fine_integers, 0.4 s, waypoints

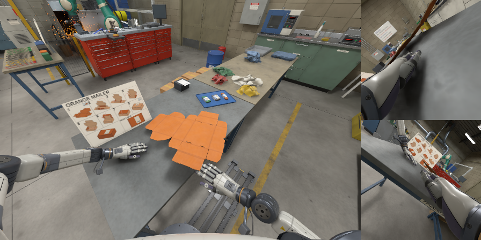R 311 -153 832, 30 32 -90, 61 66 43, 29, tips 55 104 74, 27 143 97, 4 153 102, -17 145 97, -40 123 85. L 511 266 757, 13 -37 -92, -31 87 -39, 30, tips 56 -104 74, 26 -143 97, 4 -153 102, -18 -145 97, -40 -121 88. Base. Head -2 45. Camera 132 -3 1459, 71 -3 -70, -4 -100 0
31066,-15258,83243,10656,27104,6175,2943,5534,10382,7408,2668,14343,9698,409,15307,10216,-1723,14476,9736,-3972,12327,8473,51063,26640,75707,-5178,29687,-6041,2968,5561,-10358,7427,2627,-14320,9693,403,-15333,10157,-1804,-14469,9714,-3967,-12051,8829,0,0,0,-430,7819

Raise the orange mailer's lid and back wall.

31264,-15199,85528,10626,27049,6287,2949,5554,10381,7497,2655,14278,9700,393,15279,10215,-1723,14466,9748,-4009,12375,8460,50985,26664,75744,-5408,29652,-5975,2961,5559,-10354,7434,2624,-14309,9706,407,-15335,10152,-1707,-14482,9673,-4029,-12288,8510,-6,-3,-3,-506,7826
